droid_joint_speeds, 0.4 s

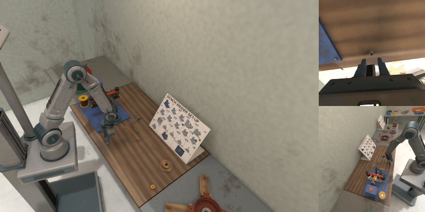R joints -28 30 -18 134 16 31 -19, 367 61 883, -20 -5 -98, 26 -96 0, 33. Torso joints 558. Base. Camera 325 -854 2033, 30 67 -68, 94 -33 9

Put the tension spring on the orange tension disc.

[0.07, 0.16, 0.09, -0.02, 0.07, -0.14, -0.05, 0.70, 0.000, 0.000, 0.000, 0.000]
